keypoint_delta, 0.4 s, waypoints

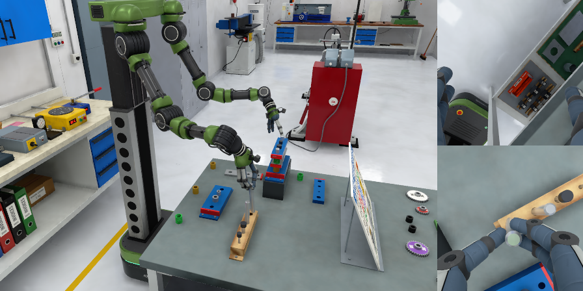R 122 721 1136, 26 94 -23, -67 0 -74, 6, tips 0 -12 145, 12 9 146, -12 14 147. L 327 780 1786, 21 97 -10, 30 -17 -94, 126, tips 0 75 145, 12 -74 147, -12 -74 147. Base. Camera 1760, -1 43 90, 100 1 0

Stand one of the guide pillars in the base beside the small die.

R461468572493501498501501507t500515492i500490495m500484493 L500500501500500500500500500 B500500500
